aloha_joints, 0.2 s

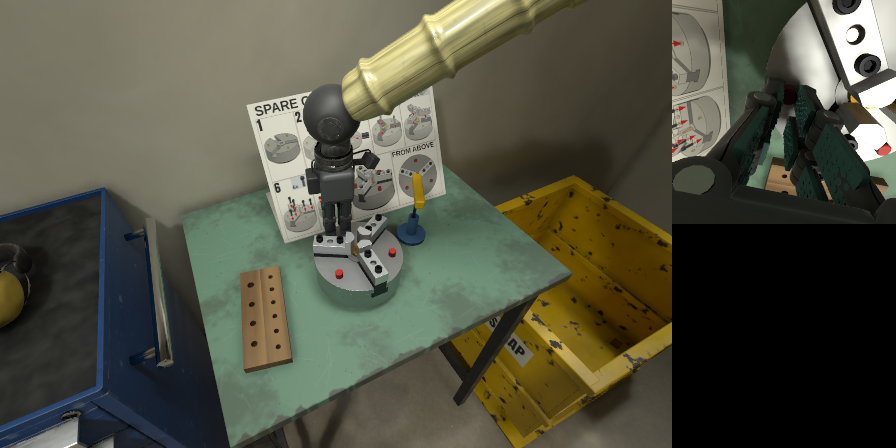R joints 124 35 41 109 -70 -56 -13, 714 -181 99, 1 0 -100, -93 37 -1, 12. Torso joints 654. Camera 297 52 582, 61 -34 -71, -52 -85 -4
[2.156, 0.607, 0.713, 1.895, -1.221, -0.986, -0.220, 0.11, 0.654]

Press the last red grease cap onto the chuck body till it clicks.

[2.146, 0.602, 0.705, 1.894, -1.230, -0.971, -0.215, 0.00, 0.654]
